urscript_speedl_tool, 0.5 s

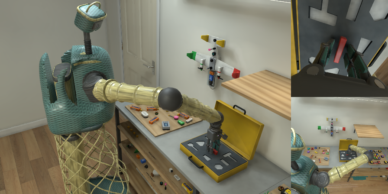R 413 1111 1398, 0 100 -1, -86 0 -50, 40. Base. Camera 1188, -1 46 89, 100 2 0

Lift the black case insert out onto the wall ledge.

speedl(in_tool([-0.001, 0.000, 0.000, 0.00, 0.00, 0.00]), a=5)
rq_move(255)
set_base([0.000, 0.000, 0.000])
